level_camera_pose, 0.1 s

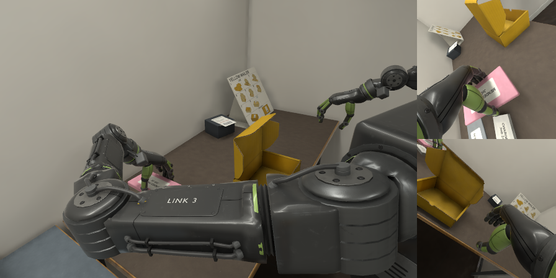R 425 379 818, -18 98 11, -85 -21 49, 55, tips 15 12 124, 21 81 125, 3 82 126, -13 82 121, -27 84 109. L -175 476 615, 0 100 -1, -67 -1 -74, 82, tips 15 2 125, 21 -95 126, 4 -95 125, -13 -94 122, -28 -93 108. Base. Camera 1396, -2 46 89, 100 4 0
R606595455482598511415479549055t500500500i500500500m500500500r500500500l500500500 L456619404500600499433499426082t500500500i500500500m500500500r500500500l500500500 B500500500

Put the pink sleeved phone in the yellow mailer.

R606595455482598510415479549055t500499500 L456619404499600499433499426067t500486502i500508501m500505500r500503501 B497501499
